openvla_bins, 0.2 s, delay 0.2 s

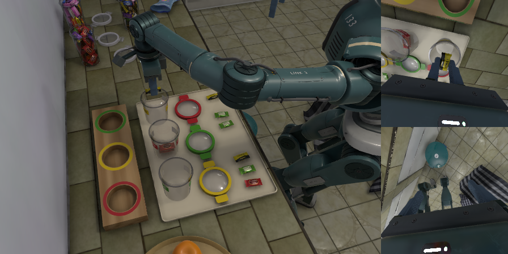R 322 -447 1123, 0 64 77, 48 -68 56, 110. L -113 -118 919, 1 64 77, -24 -74 63, 22. Base. Camera 772, 0 -64 -77

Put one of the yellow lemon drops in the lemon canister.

128 128 128 128 128 128 255 128 140 142 128 128 128 33 128 128 128
